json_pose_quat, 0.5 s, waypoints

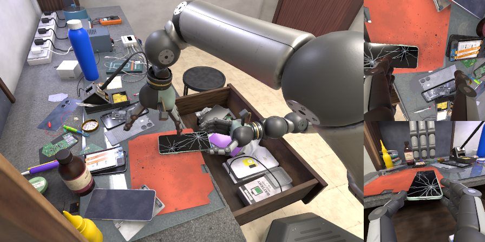R 378 508 9, 1 100 -9, 100 -1 -2, 74, tips 0 -46 145, 23 41 147, 0 45 147, -23 41 147. L 388 676 92, 0 15 -99, 2 99 15, 126, tips 0 75 145, 23 -74 147, 0 -74 147, -23 -74 147. Camera -27 682 514, 70 -15 -70, -19 -98 2
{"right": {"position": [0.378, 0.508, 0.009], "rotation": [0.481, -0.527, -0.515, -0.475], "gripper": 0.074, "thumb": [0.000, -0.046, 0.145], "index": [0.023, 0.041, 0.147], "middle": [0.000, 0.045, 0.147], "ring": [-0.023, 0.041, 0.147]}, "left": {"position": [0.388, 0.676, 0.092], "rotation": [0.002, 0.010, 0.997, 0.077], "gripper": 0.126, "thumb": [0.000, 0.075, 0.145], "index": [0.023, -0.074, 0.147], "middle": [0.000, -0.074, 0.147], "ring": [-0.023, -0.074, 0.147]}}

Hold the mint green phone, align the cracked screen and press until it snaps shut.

{"right": {"gripper": 0.057, "thumb": [0.000, -0.040, 0.145], "index": [0.023, 0.036, 0.146], "middle": [0.000, 0.039, 0.147], "ring": [-0.023, 0.036, 0.146]}, "left": {"rotation": [0.002, 0.006, 0.997, 0.078], "thumb": [0.000, 0.076, 0.145], "ring": [-0.023, -0.073, 0.147]}}
